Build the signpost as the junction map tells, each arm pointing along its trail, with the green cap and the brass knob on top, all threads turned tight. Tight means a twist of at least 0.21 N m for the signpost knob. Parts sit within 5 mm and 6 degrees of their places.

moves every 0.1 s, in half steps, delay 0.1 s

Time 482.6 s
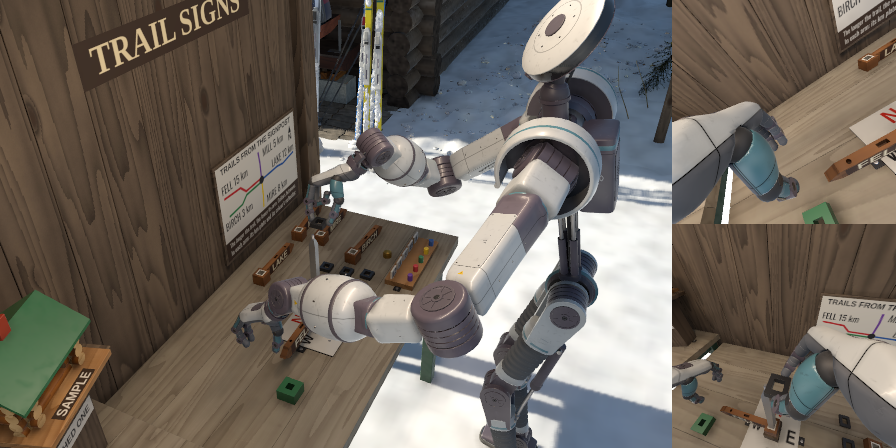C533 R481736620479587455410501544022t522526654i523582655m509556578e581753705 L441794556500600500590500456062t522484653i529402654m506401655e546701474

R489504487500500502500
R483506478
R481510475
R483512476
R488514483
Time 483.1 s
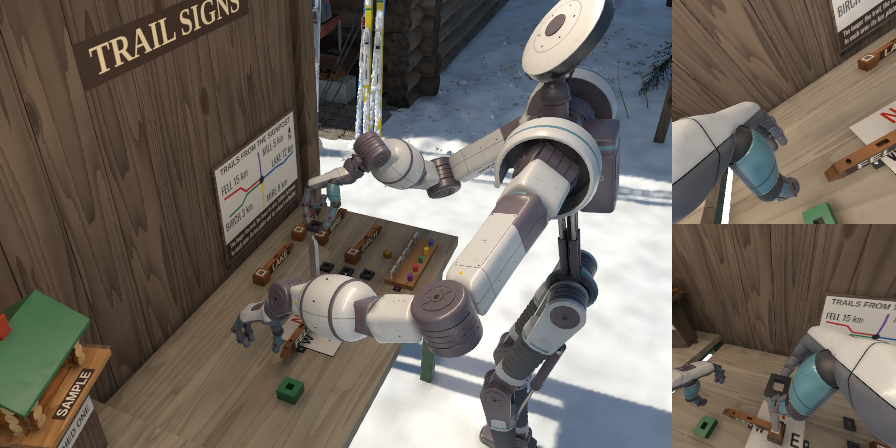C533 R478738615478586455410500544022t522527653i523582655m509556578e579754701 L441794556500600500590500456062t522484653i529402654m506401655e546701474

R494520490
R498528498e509508504
R500536502
R500536502
R500534500
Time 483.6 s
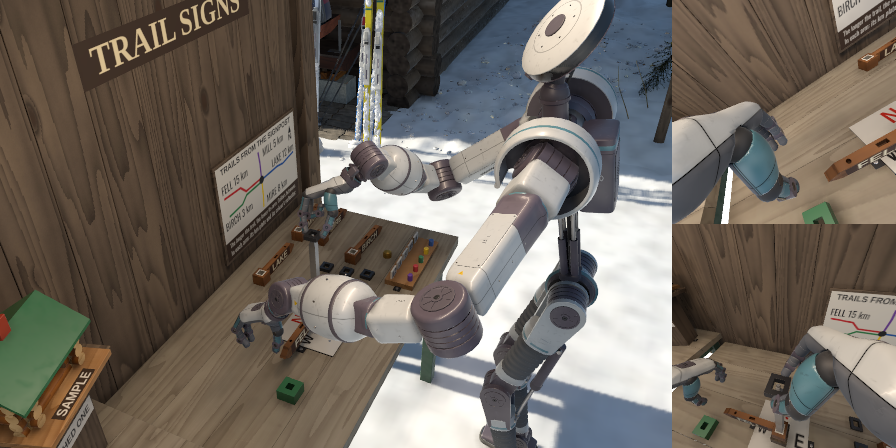C533 R477745614478586455410500544022t522527653i523582655m509556578e581756701 L441794556500600500590500456062t522484653i529402654m506401655e546701474

R500526500
R500522500
R500524500
R500530500
R500534500
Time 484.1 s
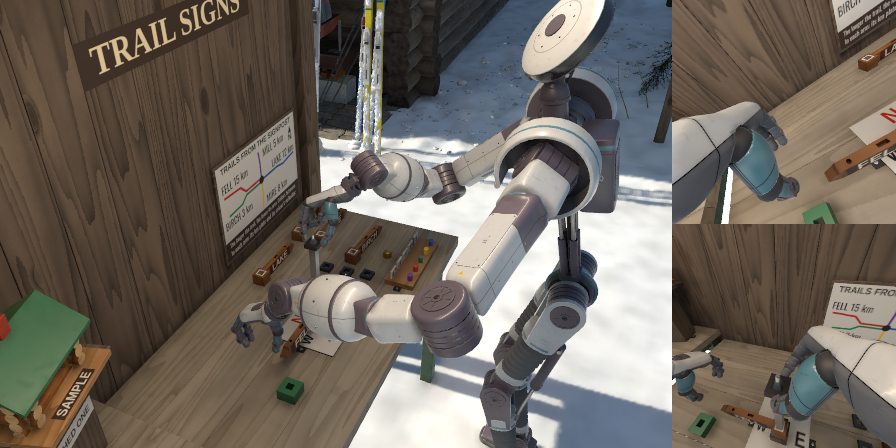C533 R477752614478586455410500544022t522527653i523582655m509556578e584759701 L441794556500600500590500456062t522484653i529402654m506401655e546701474

R500540500e515512505
R500548500
R500560500
R500570502
R500582502e533526501
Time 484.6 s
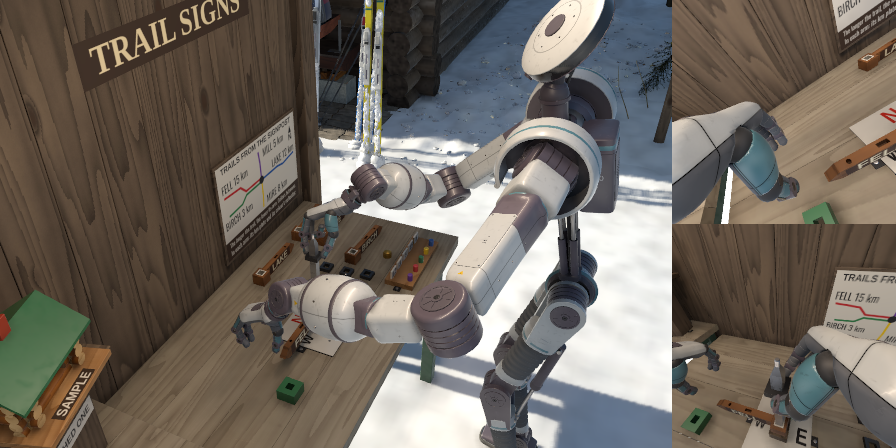C533 R477766614479587455410500544022t522527653i523582655m509556578e590764701 L441794556500600500590500456062t522484653i529402654m506401655e546701474

R500592500e534526502
R500600500e537528498
R500602502e536528494
R500600502t501512498i502489497e534526493
R500596502t500510499i501491498e531524491
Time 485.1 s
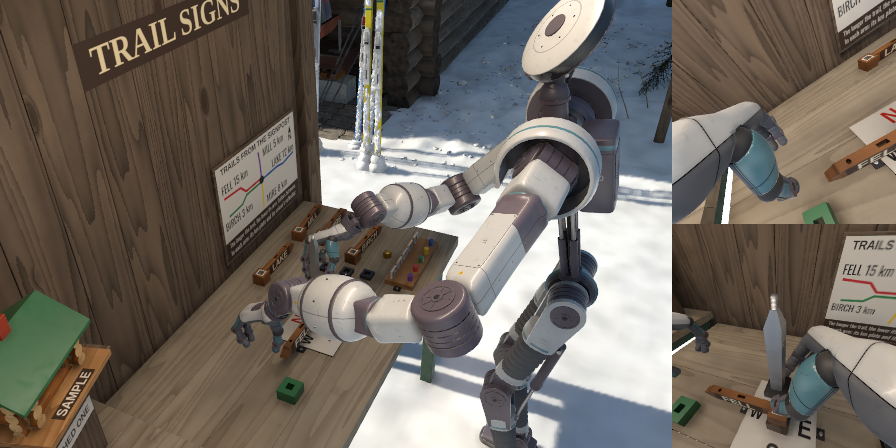C533 R477791614479587455410501543022t523527653i523582655m509556578e598771700 L441794556500600500590500456062t522484653i529402654m506401655e546701474

R500580502e525520491
R500560500e518514494
R500540500t500512498i501490498
R500526502t500510498i501491498
R500514502
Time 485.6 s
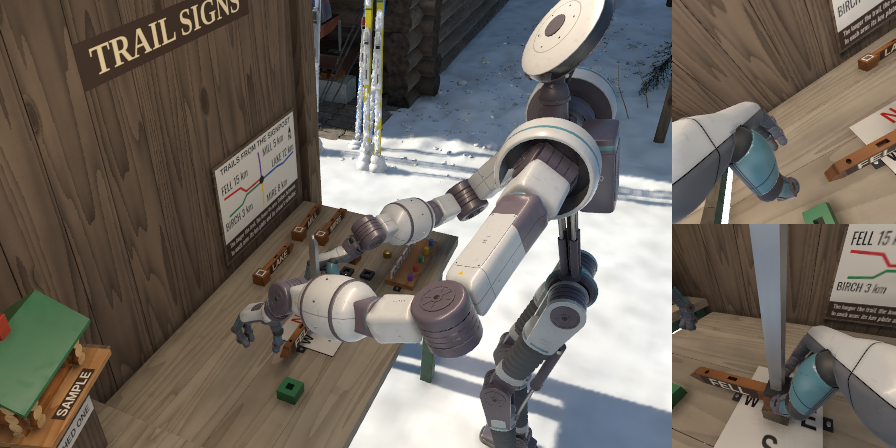C533 R477805614479586455410500543022t522526654i523582655m509556578e603774699 L441794556500600500590500456062t522484653i529402654m506401655e546701474

R500508502
Rt500512498i501490498
Rt501514498i502488497
Rt500516497i502486496
Rt500518496i502484495
Rt501520496i503483495
Rt500510498i501491498
R500504500t500499500i500500501
R500502500i500501500
Rt500499500
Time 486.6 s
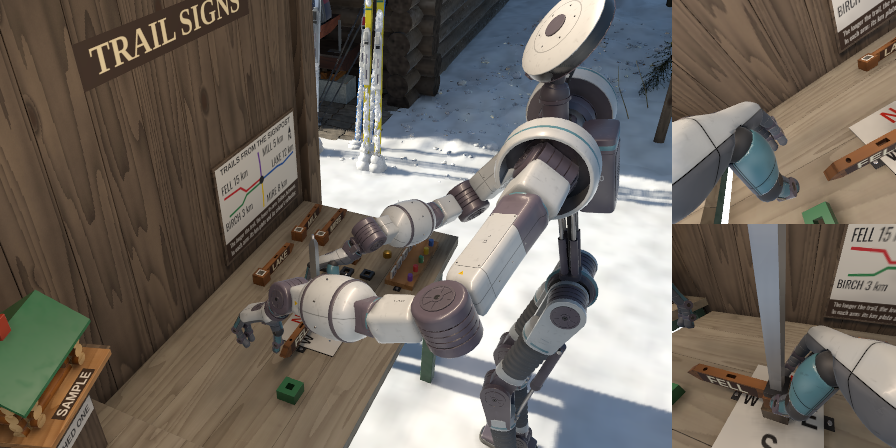C533 R477806614478586454410500544024t523525653i523583655m509556578e603774699 L442794556500600500590500456062t522484653i529402654m506401655e546701474

Rt500499500i500501499
Rt500499500
R502500498t500495500i499505500m500500501
R504500499t499492500i498511500m500499506
R504500499t499491500i499513500m500499507
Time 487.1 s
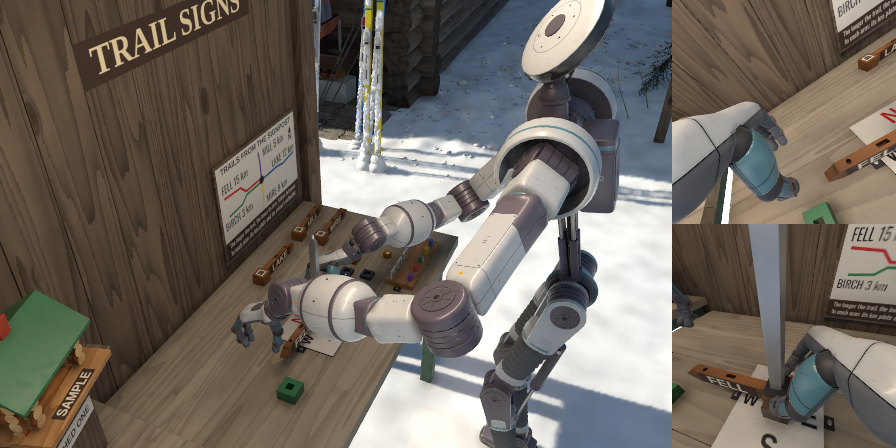C533 R477806614478586455410500544031t523520653i522588655m509556580e603775699 L441794556500600500590500456062t522484653i529402654m506401655e546701474

Rt499493500i499511500m500500507
Rt499497500m500500507
Rt499500500m500500507
R502496502t500502500m500499506
R506490512t500502500
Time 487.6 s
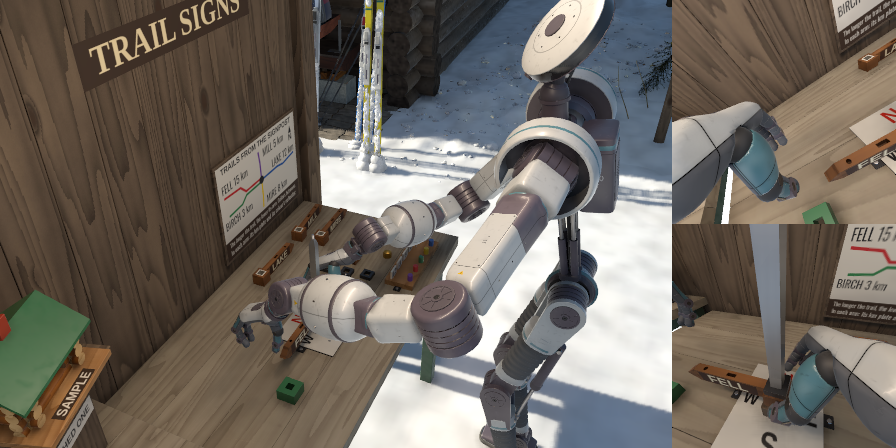C533 R477806614478586455410500544042t521515653i521599655m509555591e604775699 L441794556500600500590500456062t522484653i529402654m506401655e546701474

R513478525
R520466537
R519466535e510490537
R510482521
hold
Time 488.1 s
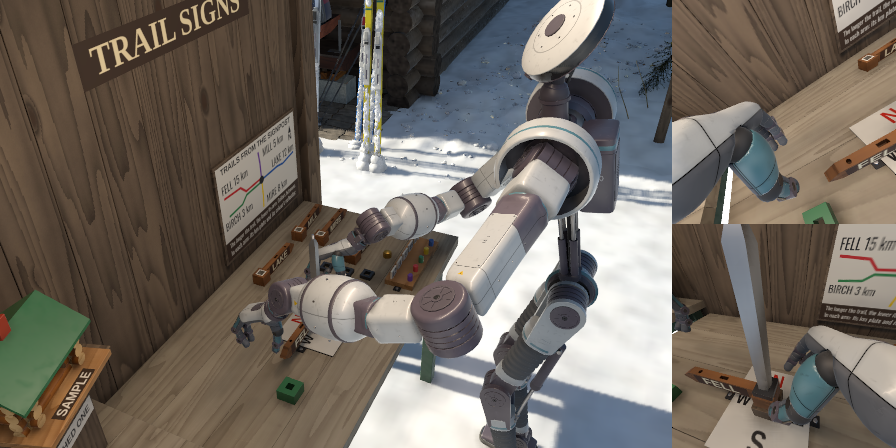C533 R481799621478586455410500544040t522516653i521599655m509554593e606773706 L442794556500600500590500456062t522484653i529402654m506401655e546700474

hold
hold
hold
hold
Rt500497501i501505501m500500505
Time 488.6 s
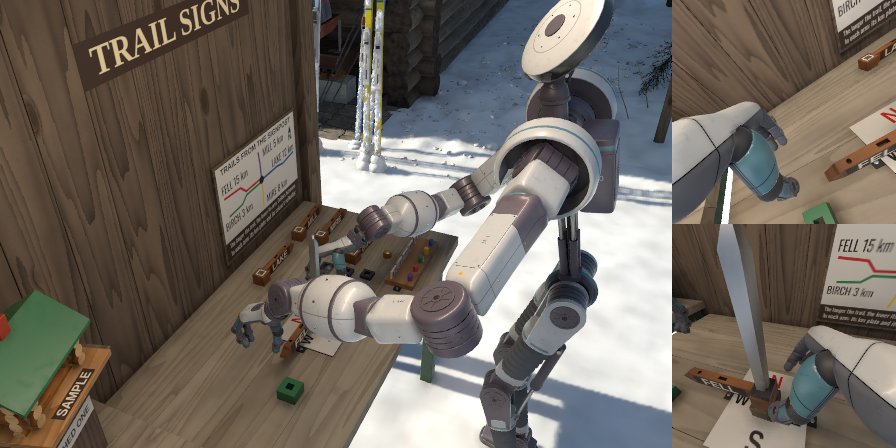C533 R481799621478586455410500544040t522516653i521599655m509554593e606773706 L441794556500600500590500456062t522484653i529402654m506401655e546701474

Rt500488501i503514501m499504524
Rt500478500i506520501m497530551
Rt500477499i507525498m497558553
Rt500481498i506517498m498569535
Rt500490498i503509498
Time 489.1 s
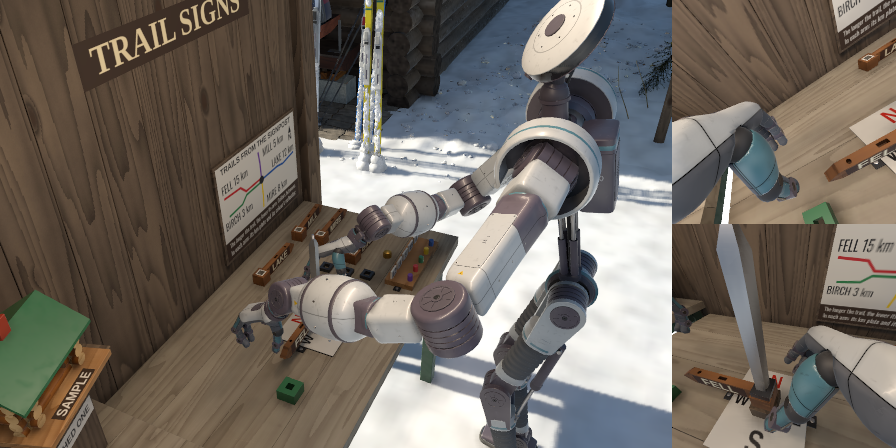C533 R481799621478586455410500544096t521493654i528625655m505594650e606773706 L441794556500600500590500456062t522484653i529402654m506401655e546701474

Rm501524501
hold
hold
R486502515t500502501i500498501m500498500
R470502534t500505502i500495501m500494500
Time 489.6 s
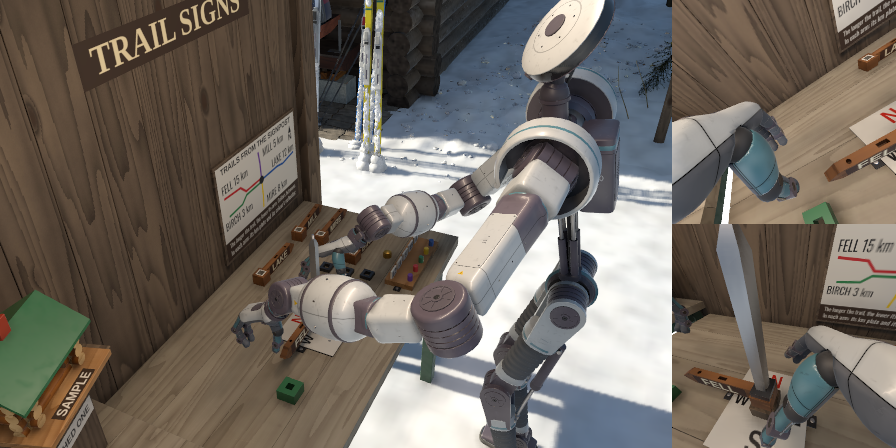C533 R480800621478586455410500544119t521486652i530629654m506629655e606773706 L441794556500600500590500456062t522484653i529402654m506401655e546701474

R450504556502500500500t500508502i500492501m500491500
R437508568t500510501i500490500m500490500e472470524
R429510578t500510500i500490500m500489500e466464525
R423510585502500498500t500510500i500490500m500489500e464462523
R421512587t500509500i500490500m500489500e461464518
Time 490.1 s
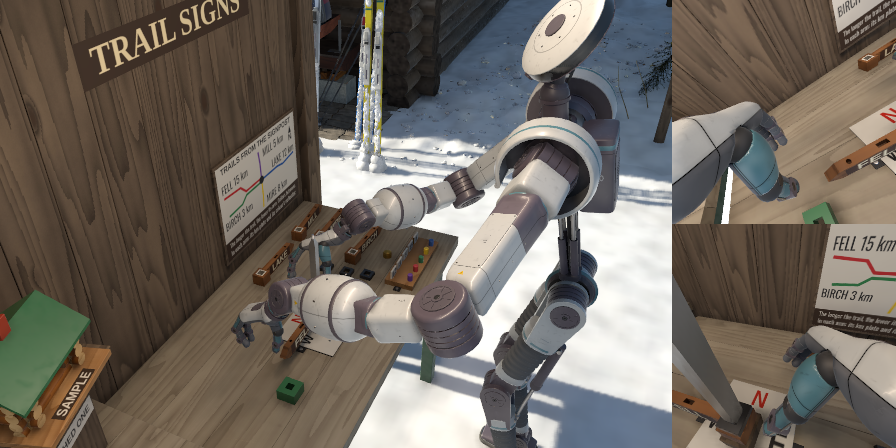C533 R466801637479587455410500543095t522499654i530615655m506616655e598765711 L441794556500600500590500456062t522484653i529402654m506401655e546700474

R421514587t500510500i500490500m500489500e460464513
R421516587t500510500i500490500m500489500e459462509
R421516587t500509500i500497500m500495500e456460504
R421520587502502500500t500507500i500496500m500496500e451460497
R424528583t500502500i500497500e449460488
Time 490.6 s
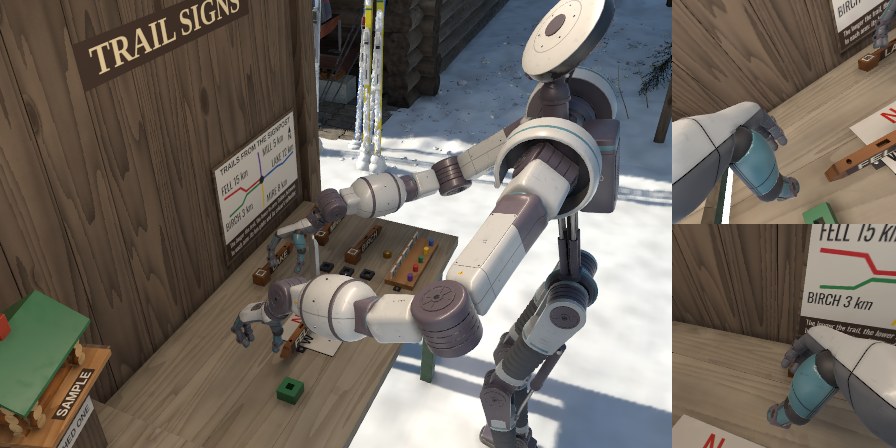C533 R443806661480588456410501543067t522514654i529602655m506601655e587755713 L442794556500600500590500456062t522484653i529402654m506401655e546701474

R430530574t500502500
R443532563t500502500m500498500
R462536543t500499500m500499500
R478532524504500501500t500501500i500499500
R490520510i500500499
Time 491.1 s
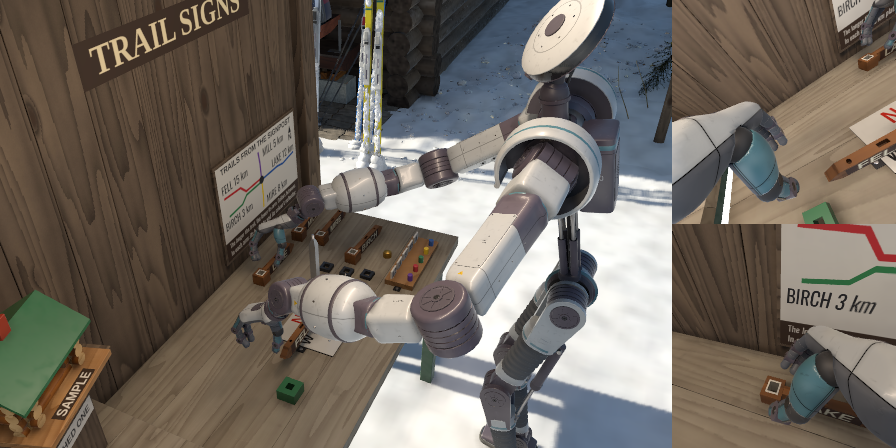C533 R430814675480588457410501543063t522516654i529599655m506599655e577748708 L441794556500600500590500456062t522484653i529402654m506401655e546701474

hold
hold
R502502500500502500500
hold
hold
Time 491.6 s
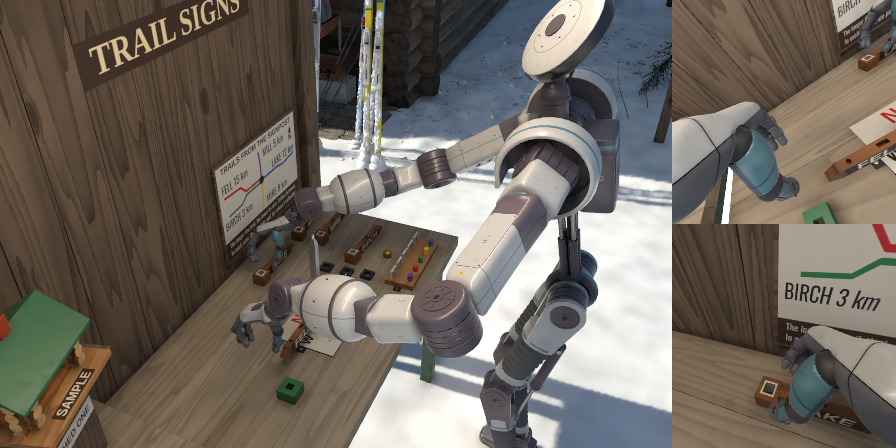C533 R430815675480588458410500544062t522517654i529599654m506599655e576748707 L441794556500600500590500456062t522484653i529402654m506401655e546701474

hold
hold
R500500498
hold
R498500498
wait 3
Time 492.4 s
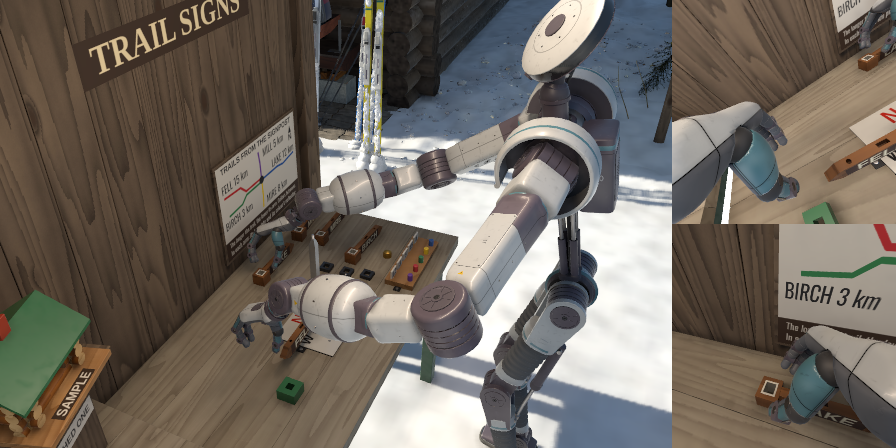C533 R429815675480588458410500544062t522517654i529599654m506599655e576748706 L441794556500600500590500456062t522484653i529402654m506401655e546701474

R498508498
R497518493
R495528487
R493532484
R493530484
R494528488500502500500
